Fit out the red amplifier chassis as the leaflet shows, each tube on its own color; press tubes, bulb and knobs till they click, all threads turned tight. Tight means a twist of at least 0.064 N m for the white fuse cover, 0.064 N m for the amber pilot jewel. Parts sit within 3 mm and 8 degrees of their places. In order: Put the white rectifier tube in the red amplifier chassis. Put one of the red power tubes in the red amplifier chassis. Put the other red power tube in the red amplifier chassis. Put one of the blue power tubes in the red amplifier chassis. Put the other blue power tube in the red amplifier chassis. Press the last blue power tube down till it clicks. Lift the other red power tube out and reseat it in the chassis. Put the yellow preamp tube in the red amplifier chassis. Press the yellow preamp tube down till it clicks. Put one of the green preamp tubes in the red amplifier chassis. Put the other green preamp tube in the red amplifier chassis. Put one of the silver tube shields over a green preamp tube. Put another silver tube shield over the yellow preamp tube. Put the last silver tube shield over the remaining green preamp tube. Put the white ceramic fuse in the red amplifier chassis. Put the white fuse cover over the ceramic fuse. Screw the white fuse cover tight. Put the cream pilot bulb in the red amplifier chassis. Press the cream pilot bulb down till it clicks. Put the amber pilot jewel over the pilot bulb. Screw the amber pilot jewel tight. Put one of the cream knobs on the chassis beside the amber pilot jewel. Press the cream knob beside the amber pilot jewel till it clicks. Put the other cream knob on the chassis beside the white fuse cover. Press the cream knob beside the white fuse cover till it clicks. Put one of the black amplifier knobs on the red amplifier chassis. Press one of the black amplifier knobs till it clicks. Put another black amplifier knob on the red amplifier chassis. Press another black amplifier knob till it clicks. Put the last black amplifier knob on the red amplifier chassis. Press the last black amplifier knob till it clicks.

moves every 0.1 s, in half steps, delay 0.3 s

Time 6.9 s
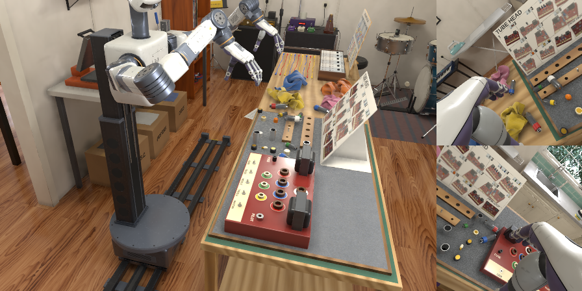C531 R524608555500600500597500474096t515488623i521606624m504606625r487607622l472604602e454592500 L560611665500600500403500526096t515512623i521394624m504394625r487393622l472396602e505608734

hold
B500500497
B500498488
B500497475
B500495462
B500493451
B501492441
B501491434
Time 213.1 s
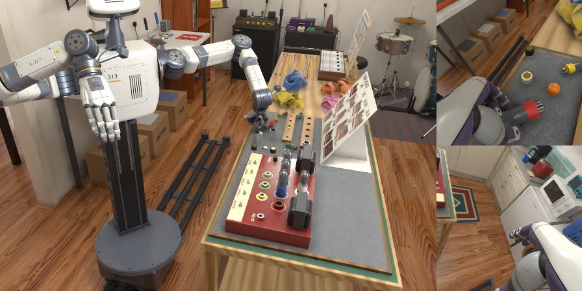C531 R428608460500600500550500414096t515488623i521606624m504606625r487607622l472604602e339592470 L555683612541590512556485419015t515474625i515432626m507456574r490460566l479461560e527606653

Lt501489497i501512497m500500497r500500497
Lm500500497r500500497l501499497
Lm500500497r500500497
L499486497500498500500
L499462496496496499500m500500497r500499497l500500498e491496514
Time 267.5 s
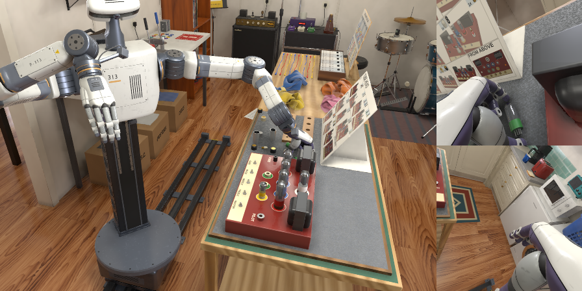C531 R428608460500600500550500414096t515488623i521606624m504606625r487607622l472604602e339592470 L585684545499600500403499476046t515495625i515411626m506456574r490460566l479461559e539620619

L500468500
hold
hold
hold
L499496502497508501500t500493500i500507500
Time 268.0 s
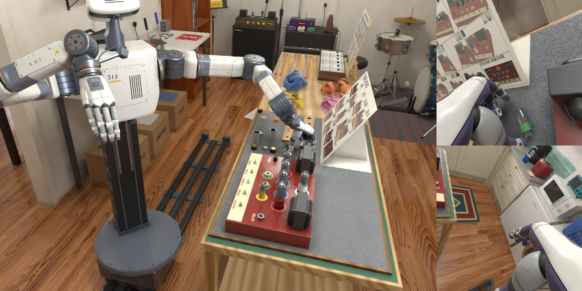C531 R428608460500600500550500414096t515488623i521606624m504606625r487607622l472604602e339592470 L585674545499600500403499476046t515495625i515411626m506456574r490460566l479461559e539618620

L499490502494518504500t500489500i500510500
L499486502492526506500t500490500i500510500
L499486502489532507500t500490500i500511500
L500490500487536508500t500491500i500505500
L501494503487536508500t500493500i500506500
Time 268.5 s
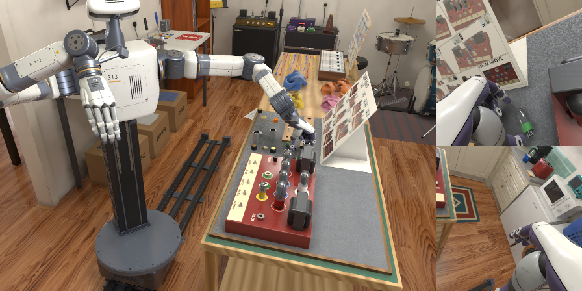C531 R428608459500600500550500414096t515488623i521606624m504606625r487607622l472604602e339592470 L585673545497600498401497484034t515487625i515419626m506456574r490460566l479461559e539618622

L499496502487536508500t500497500
L499496502487536508500t500499499i500505499
L502498501485538507500t501493498i501509498m500500498r500500498l500499499
L502500501485538507500t500499500i499501500m500500501r500500501l500499500
L502500501487536508500m500500501r500500501l500500501
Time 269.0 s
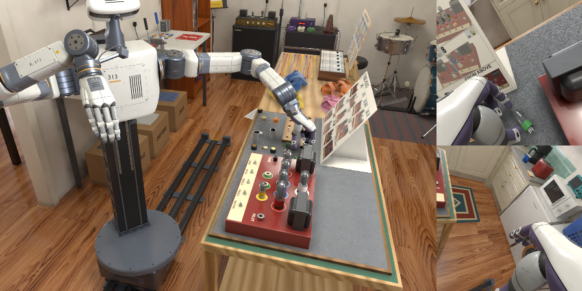C531 R428608460500600500550500414096t515488623i521606624m504606625r487607622l472604602e339592470 L584671545489599489402491515019t515477625i515429626m506456574r490460566l479461559e537616632

L500502500487536508500m500500501
L502502501487538508500i500499500
L502504501487538508500
L502504501487538508500
L500506500487536508500
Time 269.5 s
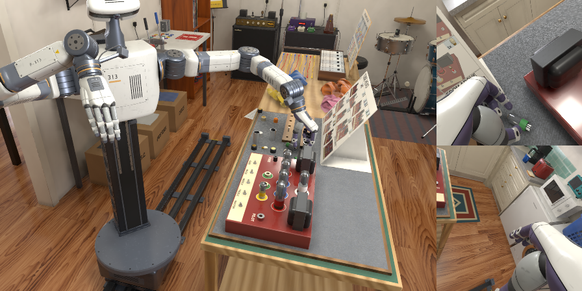C531 R428608460500600500550500414096t515488623i521606624m504606625r487607622l472604602e339592470 L584671545477596483413488547017t515476624i515431626m506457574r490460566l479461560e535614638

L501508498487536508500
L501510498487536506500
L501510498487538506500
L500510500487538508500
L500512500487538508500
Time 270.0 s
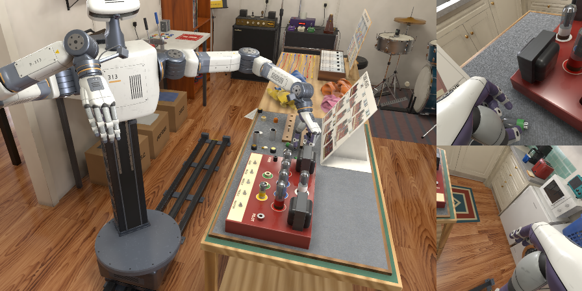C531 R428608460500600500550500414096t515488623i521606624m504606625r487607622l472604602e339592470 L584672545465592482433489574017t515476624i515430625m506457574r490460566l479461560e535616637

L501516498487536508500e512516455
L501518498487534506500
L501516498487530506500
L500516500492526506500
L501514498494518504500
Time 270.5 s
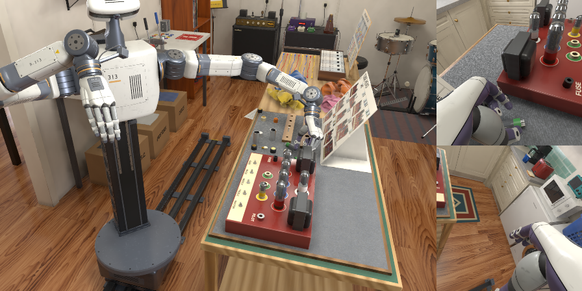C531 R428608460500600500550500414096t515488623i521606624m504606625r487607622l472604602e339592470 L584676544454587484461496592017t515476624i515430625m506457574r490460566l479461560e537620629

L500510500497510501500
hold
hold
hold
L499512497
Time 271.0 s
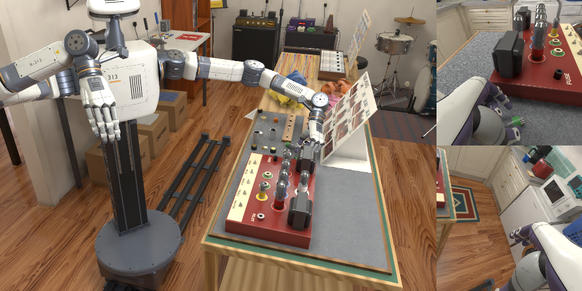C531 R428608459500600500550500414096t515488623i521606624m504606625r487607622l472604602e339592470 L584679544449585487477501597017t515476624i515430625m506457574r490460566l479461560e539624619

L499526497502500501500
L499532497
L500528500
L498516499
hold
hold
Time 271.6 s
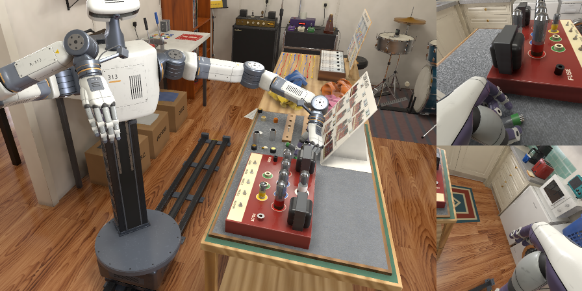C531 R428608459500600500550500414096t515488623i521606624m504606625r487607622l472604602e339592470 L583683544448585488477500597017t515476624i515430625m506457574r490460566l479461560e539626617

hold
L502502501t500494500i500505500
hold
Lt500495500i500505500
Lt500496500i500505500
Lt500496500i500505500
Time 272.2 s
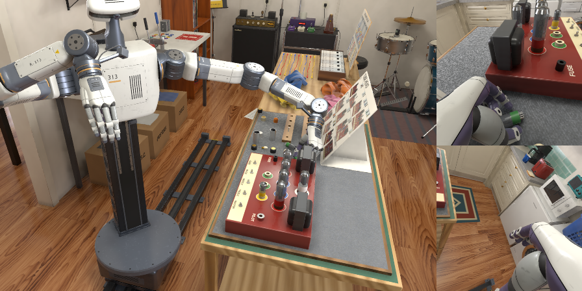C531 R428608460500600500550500414096t515488623i521606624m504606625r487607622l472604602e339592470 L583685544449585488477500597016t515475624i515431626m506457574r490460566l479461560e539627617

Lt500499499i500502499
Lt501495498i501506498m500500499r500500499l500500499
Lt501490497i502510497m500500497r500500497l500500497
Lt501488497i502511497l501500497
Lm500500497r500500497l501499497
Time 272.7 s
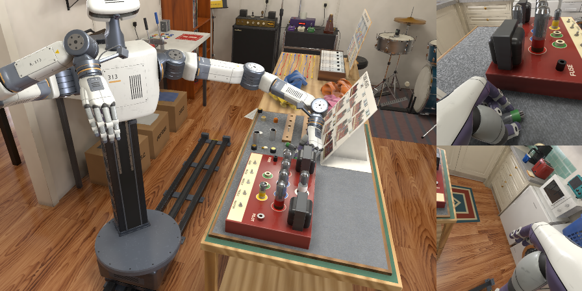C531 R428608460500600500550500414096t515488623i521606624m504606625r487607622l472604602e339592470 L583685544448585488477500597008t515470625i515436626m506457574r490460566l479461560e539627617

Lm500500497r500500497l501499497
Lm500500497r500500497
Lm500500497r500500497l500500498
L500486500
L498462499499500497500m500500497r500499497l500500498
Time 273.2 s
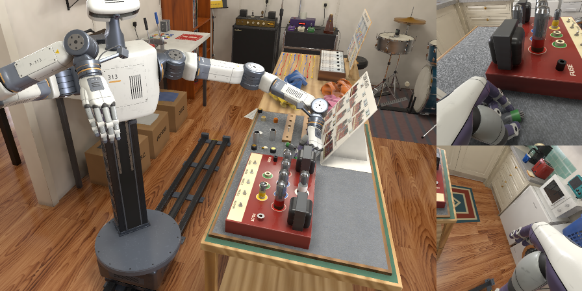C531 R428608460500600500550500414096t515488623i521606624m504606625r487607622l472604602e339592470 L583685544448585488477500597007t515469624i516438625m506456570r490460562l479460556e539627617

L494430494499502491500
L486406485500504483500m500500497l500499498
L477392475501506475500m500500497r499499499
L470392464501508468500
L464402458499508466500m500499499r499499499l500499499e496464528
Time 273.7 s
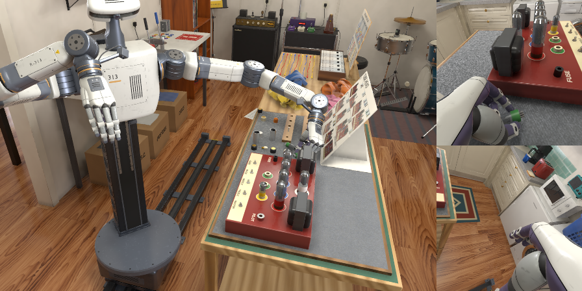C531 R428608459500600500550500414096t515488623i521606624m504606625r487607622l472604602e339592470 L583678544450586488477501597007t515469624i516438625m506456566r491459558l479460553e539624620

L462414452498510463500
L458430451498510463500
L457440449499510461500
L455454448499510461500
L456462446499510461500
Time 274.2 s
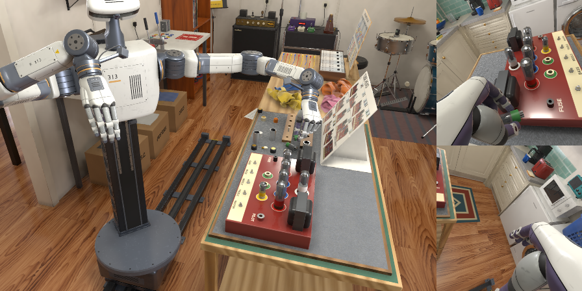C531 R428608460500600500550500414096t515488623i521606624m504606625r487607622l472604602e339592470 L576651534478597490486507599007t515469624i516438625m507455563r490458556l478458551e538614628

L456472446499510461500
L456478446499510461500
L454486445499510461500
L454492445501510462500
L457500447501510462500e508496467
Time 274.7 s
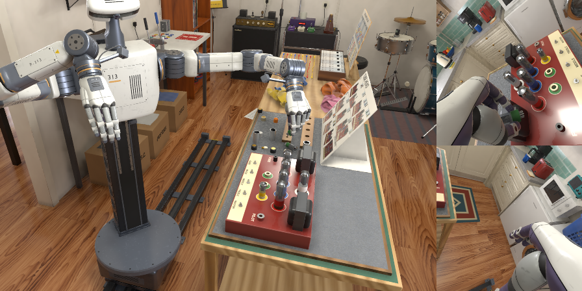C531 R428608460500600500550500414096t515488623i521606624m504606625r487607622l472604602e339592470 L567642522507599490496510599007t515469624i516438625m507455563r490458556l478458551e538612626

L457506447500510460500e506494464
L455514448500510460500t502489497r500499499
L455520448500510460500
L459528449499510461500
L461538450499510461500
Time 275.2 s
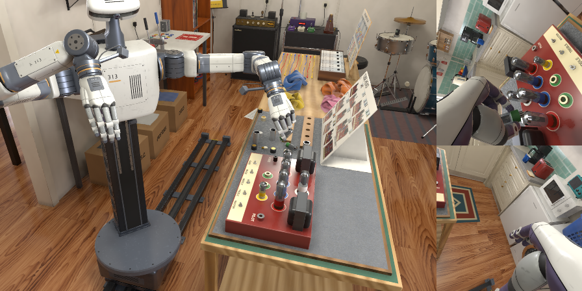C531 R428608460500600500550500414096t515488623i521606624m504606625r487607622l472604602e339592470 L557640508539591488508509599007t515469624i516438625m507455563r490458556l478458551e540611618

L460550452501510462500
L462560452500510460500
L464570458498510463500
L470578466499510468500
L481574476501506475500e493534466
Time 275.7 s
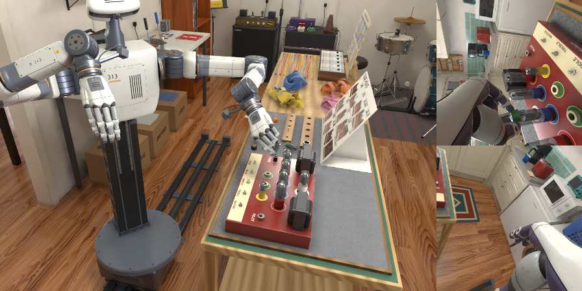C531 R428608460500600500550500414096t515488623i521606624m504606625r487607622l472604602e339592470 L547647495566573484519505598007t516469624i516438625m507455563r490457556l478458551e541615606

L489564488500504483500
L496540494
L498520499
hold
hold
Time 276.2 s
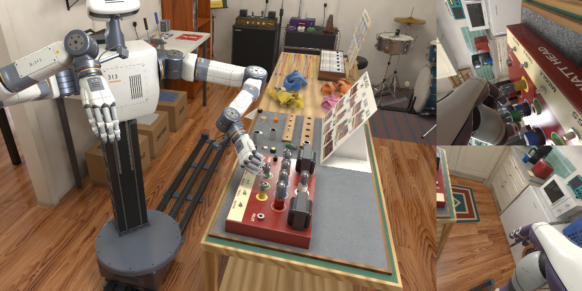C531 R428608459500600500550500413096t515488623i521606624m504606625r487607622l472604602e339592470 L541664487581554478526500597007t516469624i516438625m507455563r490457556l478458551e539624596

hold
L501504503501500498500
L501506503
L501506503
L502504501
hold
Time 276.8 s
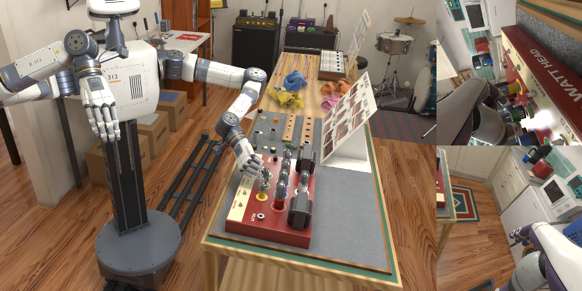C531 R428608460500600500550500414096t515488623i521606624m504606625r487607622l472604602e339592470 L541667487582553478526499597007t516469624i516438625m507455563r490457556l478458551e539626596

L500504500
hold
L500504500
L500504500
hold
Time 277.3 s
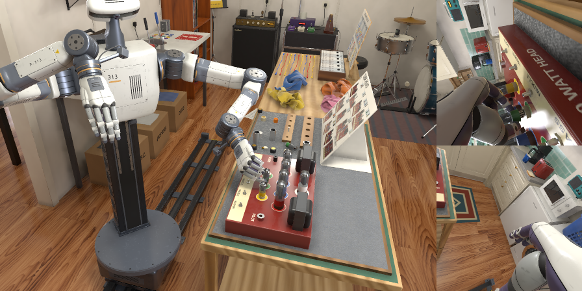C531 R428608460500600500550500414096t515488623i521606624m504606625r487607622l472604602e339592470 L541668487582553478526499597007t516469624i516438625m507455563r490457556l478458551e539626596

L500504500
L500504500
L500506500
L500508500
L500508500
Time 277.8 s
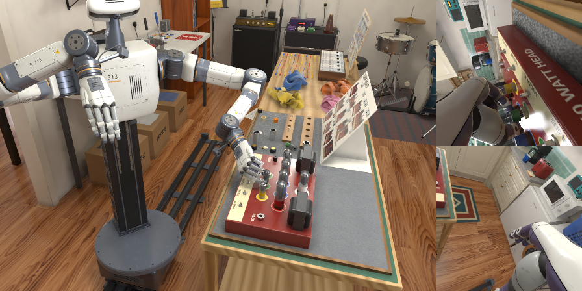C531 R428608460500600500550500414096t515488623i521606624m504606625r487607622l472604602e339592470 L541669487582553478526499597007t516469624i516438625m507455563r490457556l478458551e539627596

L499508502
hold
L500500500
hold
hold
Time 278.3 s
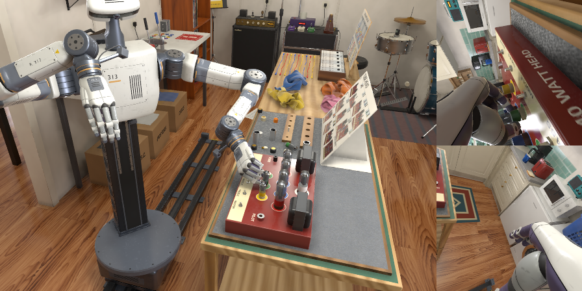C531 R428608460500600500550500414096t515488623i521606624m504606625r487607622l472604602e339592470 L541670487582553478526500597007t515468624i516437625m507455563r490457556l478458551e539628596

hold
hold
hold
Lt502487496i501513496
L500504500t504476491i504524490m500500501r500500502l500500501
L500508500t505463482i507535481
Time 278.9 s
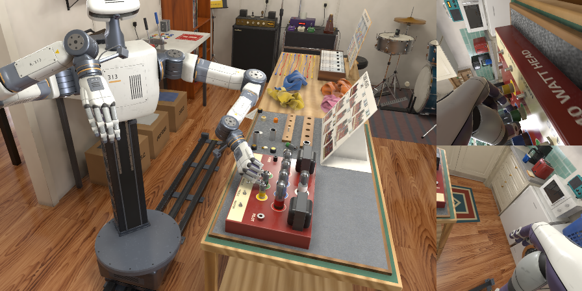C531 R428608460500600500550500414096t515488623i521606624m504606625r487607622l472604602e339592470 L541670487582553478526499597007t515469624i516437625m507455563r490457556l478458551e539627596

L500512500t505462481i506538479r500500501
L499516502t506462481r500500499
L502516501t508462480m500500499
L502518501
L502520501t510462480
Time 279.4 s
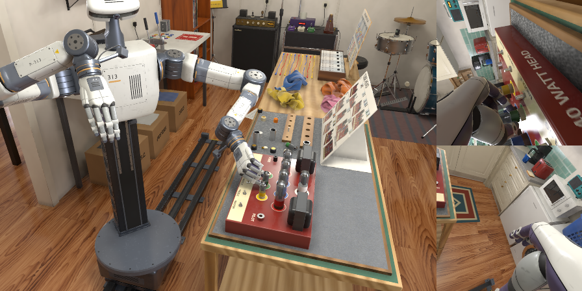C531 R428608460500600500550500414096t515488623i521606624m504606625r487607622l472604602e339592470 L541670487582552478526500597005t513467624i516438625m507455564r490457557l478458551e538628596

L502522501
L502526501
L502528501
L502532501t507462480l501500499
L504534499
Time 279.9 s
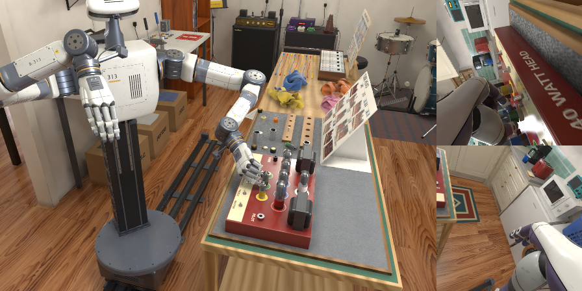C531 R427608460500600500550500414096t515488623i521606624m504606625r487607622l472604602e339592470 L541671487583552477526500597005t513467624i515438625m507455563r490457556l478458551e538629596

L504534499
L504534499
L504536499
L507538498
L506504496502500501500
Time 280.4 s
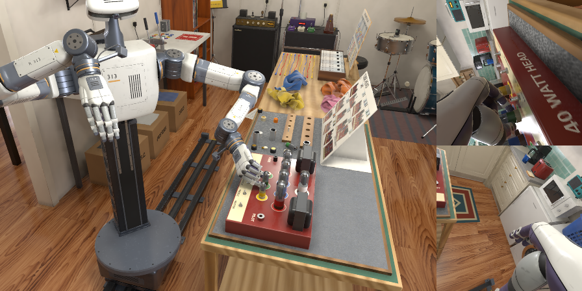C531 R427607460500600500550500414096t515488623i521606624m504606625r487607622l472604602e339592470 L541672488583551477526501597005t508466623i515438625m507455563r490457556l478458551e538630596

L505502498504500501500
hold
hold
L505508498
Lt510463481
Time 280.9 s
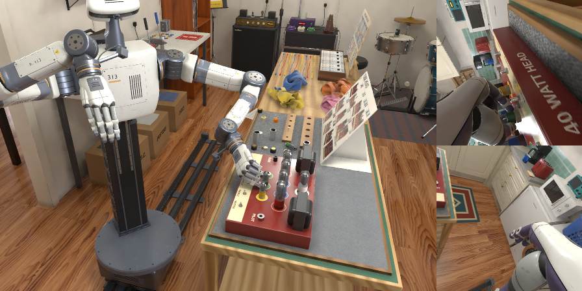C531 R428608460500600500550500414096t515488623i521606624m504606625r487607622l472604602e339592470 L540672487583552477526501597005t508467623i516439625m507455563r490457556l478458551e538630597

L503502499500500500500
hold
hold
hold
Lt507472489i504528488
L504506499504500501500t502492498i501509498
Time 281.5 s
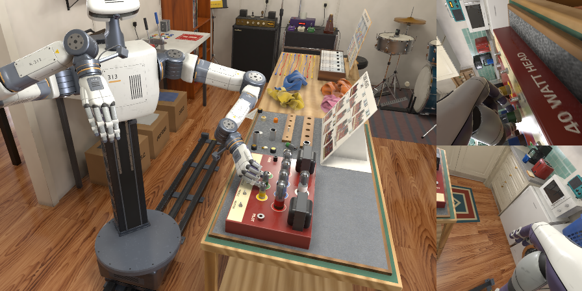C531 R428608460500600500550500414096t515488623i521606624m504606625r487607622l472604602e339592470 L540672488582552477526501597005t508466623i516438625m507455563r490457556l478458551e538630597

L504508499t500501500i499499500
Lt500503500i499497500
Lt501506500i500495500m500500501
Lt504507500i500495499m500500502r500501504l500501501
Lt505504501i499496500m500502507l500502505
L500498500t505501501i499499500m500502508r500503504l500501504
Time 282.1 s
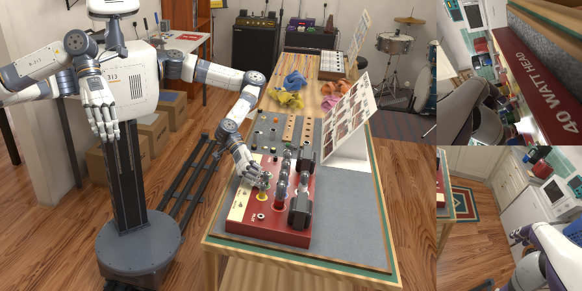C531 R428608460500600500550500414096t515488623i521606624m504606625r487607622l472604602e339592470 L541673488582552478526500597010t508470623i516435626m507455563r490457556l478458551e538630596

Lm500501507r500501505l501501506
Li500502500m500500502r500501505
Lm500499502r500499503l501501504
L500500500t501500500i500501500r500500502l500500502
hold
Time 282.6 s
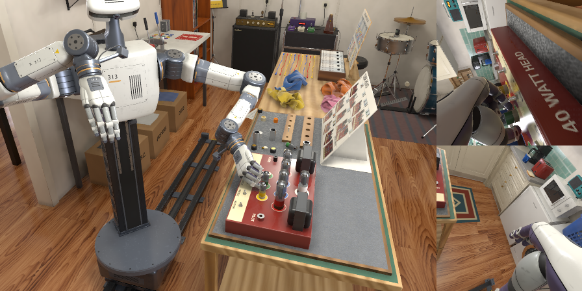C531 R428608460500600500550500414096t515488623i521606624m504606625r487607622l472604602e339592470 L541673487582552478526500597015t514475624i515431625m507458572r490460563l479461557e538630596

Lm500500502
L498500499
hold
L498494499
L499472502
L499446502
L499420502500498500500
L503410503499494502500
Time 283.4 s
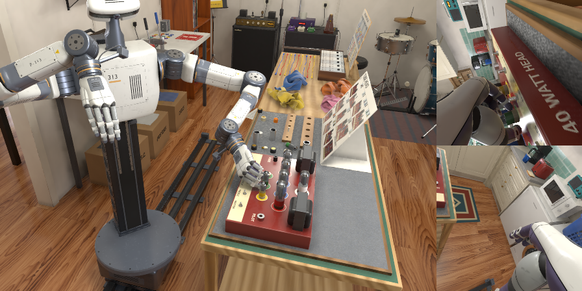C531 R428608460500600500550500414096t515488623i521606624m504606625r487607622l472604602e339592470 L541673487582553478526500597015t515474624i515432625m507457575r490460566l479461560e538630596

L507420511495482502500
L512440519492470506500e501480490
L514458526489464507500e500486487
L519464530489462507500
L520472533489462507500
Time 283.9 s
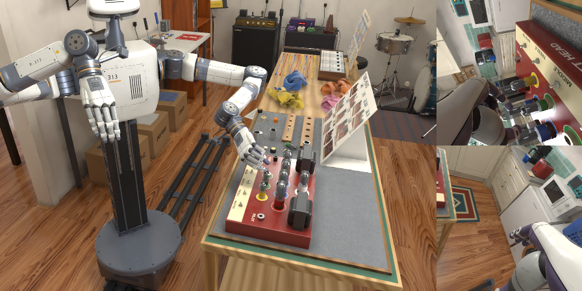C531 R428608460500600500550500414096t515488623i521606624m504606625r487607622l472604602e339592470 L542655489583553482521502598015t515474624i515432625m507457575r490460566l479461560e539623597

L520476535489462507500
L521480535488462504500
L523484538490462505500
L525486538490462505500
L523488538489462507500
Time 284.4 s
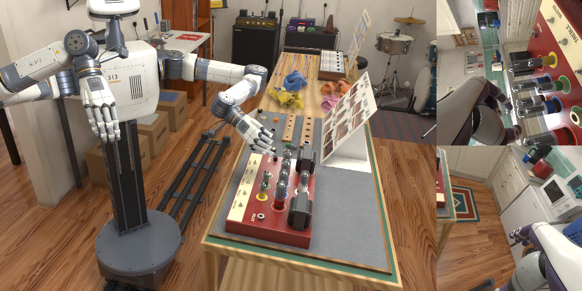C531 R428608460500600500550500413096t515488623i521606624m504606625r487607622l472604602e339592470 L546646497582557503489512599015t515474624i515432625m507457575r490460566l479461560e539621595

L525490538489462507500
L524490540489462507500
L526492541490462505500e501492498
L526494541490462505500e502494505
L526496541490464505500
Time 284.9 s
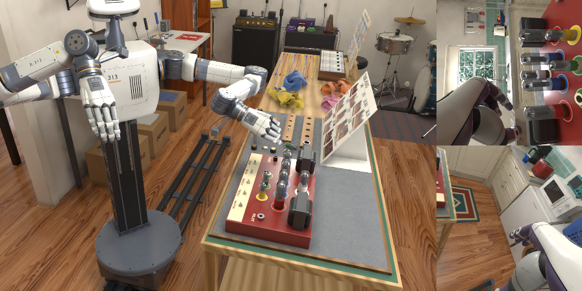C531 R428608460500600500550500414096t515488623i521606624m504606625r487607622l472604602e339592470 L552643509573564524454520587015t515474624i515432625m507457575r490460566l479461560e539622594

L526500541489464507500
L527500544489462507500
L527502544489462507500
L527504544489462507500e503484510
L528506542489464507500e506446513
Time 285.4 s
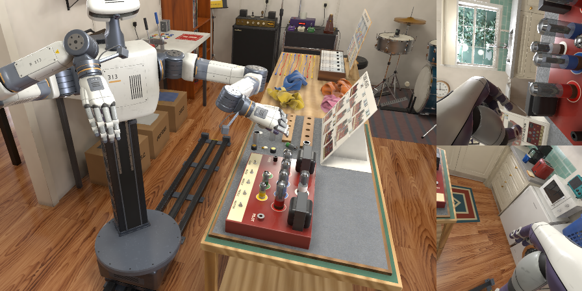C531 R428608460500600500550500414096t515488623i521606624m504606625r487607622l472604602e339592470 L558642519561570538430524568015t515474624i515432625m507457575r490460566l479461560e539621595

L529506544490464505500e507428515
Re500500500 L529506544487462506500e503432516
L526510545487462506500e500448513
L527512544489464507500e499458515
L527514544489464507500e499472515
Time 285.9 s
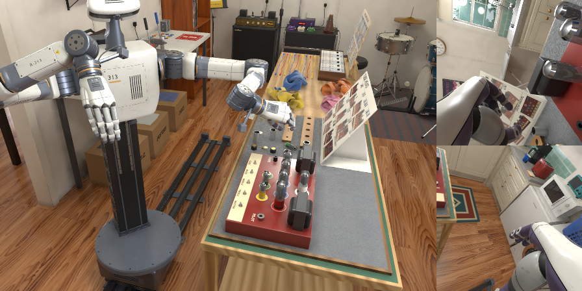C531 R428608459500600500550500413096t515488623i521606624m504606625r487607622l472604602e339592470 L564643530543577548412525539015t515474624i515432625m507457575r490460566l479461560e540613598

L529514544489462507500e499478515
L526518545489462507500e500488513
L526520545489464507500e500494517
L527524544489464507500e500496517
L527528544489464507500
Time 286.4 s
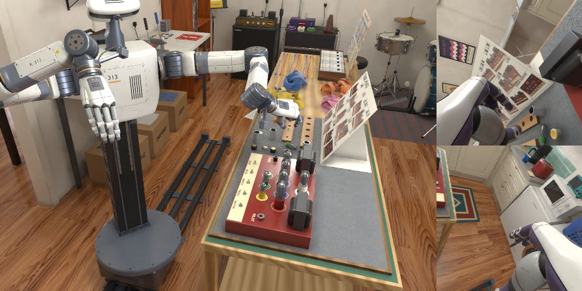C531 R428608459500600500550500414096t515488623i521606624m504606625r487607622l472604602e339592470 L570647542522584550403522506015t515474624i515432625m507457575r490460566l479461560e540604602

L525532543489462507500
L525534543489462507500
L526538541487464506500
L525544543487464506500
L524552540489464507500
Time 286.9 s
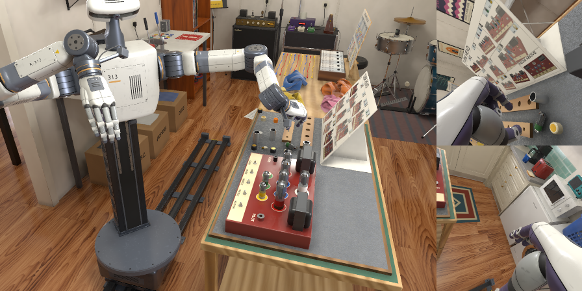C531 R428608460500600500550500414096t515488623i521606624m504606625r487607622l472604602e339592470 L576654554499590544406514469015t515474624i515432625m507457575r490460566l479461560e540605606

L522558540490464505500
L518564532490468505500
L514564526490470505500
L510560519492476504500e501514496
L508548513495482502500
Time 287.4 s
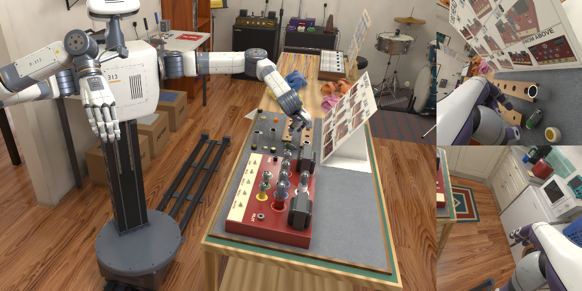C531 R428608460500600500550500414096t515488623i521606624m504606625r487607622l472604602e339592470 L581665562483593533418506443015t515474624i515432625m507457575r490460566l479461560e541609609

L504528506
hold
hold
hold
hold
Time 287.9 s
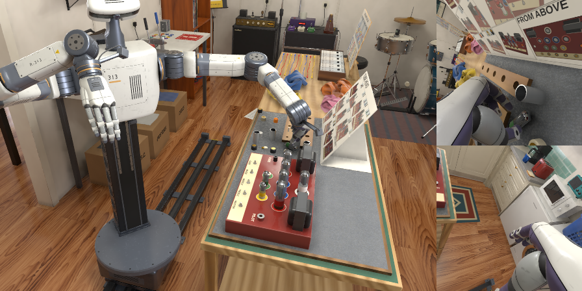C531 R428608460500600500550500413096t515488623i521606624m504606625r487607622l472604602e339592470 L583679567475594524430500428015t515474624i515432625m507457575r490460566l479461560e541613609

L500512500502502501500
L501526498501504503500
L501532498501504503500
L500526500
L500516500
hold
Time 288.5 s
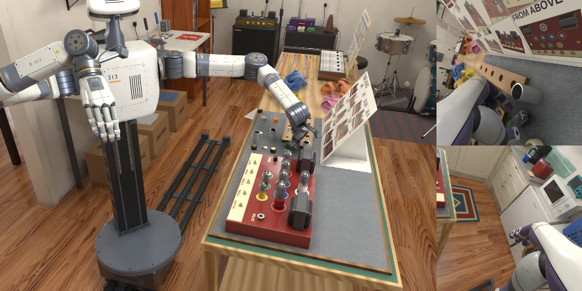C531 R428608460500600500550500414096t515488623i521606624m504606625r487607622l472604602e339592470 L583681567475593525429500429015t515474624i515432625m507457575r490460566l479461560e541614608

hold
hold
Lt500495500i500505500
hold
Lt500495500i500505500
Lt500496500i500505500
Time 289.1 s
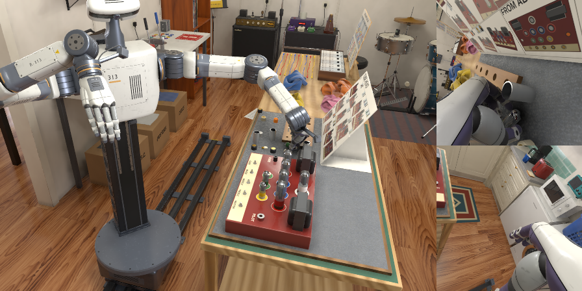C531 R428608460500600500550500414096t515488623i521606624m504606625r487607622l472604602e339592470 L583685566474593525429500430015t515474624i515432625m507457575r490460566l479461560e541615607

Lt500501500i500502500
Lt500496499i501505499m500499499l500500499
Lt501491497i502509497m500500497r500500497l500500497
Lt501488496i502511496m500500497l501500497
Lt501489497m500500497r500500497
